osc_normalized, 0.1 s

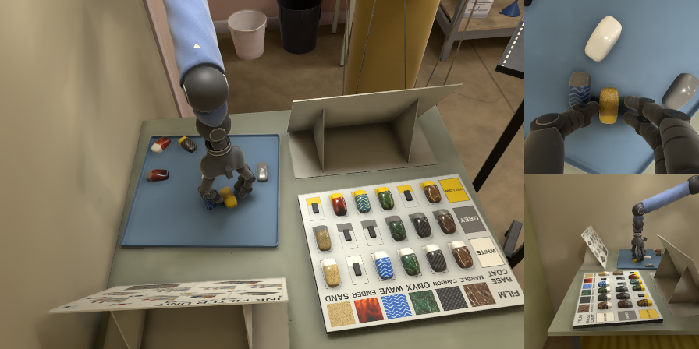R 732 -648 30, -1 0 -100, -43 90 0, 40, tips 0 -32 177, 15 30 178, -15 31 178. Base. Camera 1343 -518 886, -61 -4 -79, 2 100 -6

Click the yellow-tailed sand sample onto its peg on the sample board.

[0.000, 0.000, 0.000, 0.000, 0.000, 0.000, 0.47, 0.000, 0.000, 0.000, 0.000, 0.000, 0.000, 0.000, 0.000, 0.000, 0.000, 0.000, 0.000]
